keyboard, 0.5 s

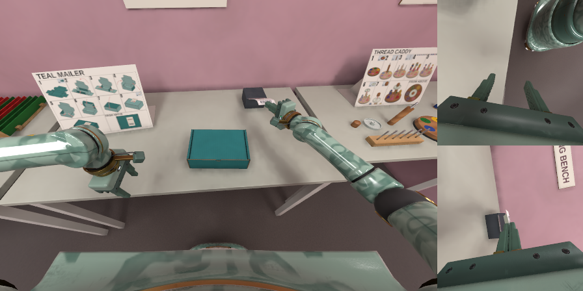R 221 408 535, -42 17 89, -8 -99 15, 0. L -287 452 185, 0 100 1, 0 1 -100, 62. Base. Head 0 53. Camera 1374, 0 80 60, 100 0 0

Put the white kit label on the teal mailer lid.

B -11 7 -0.6
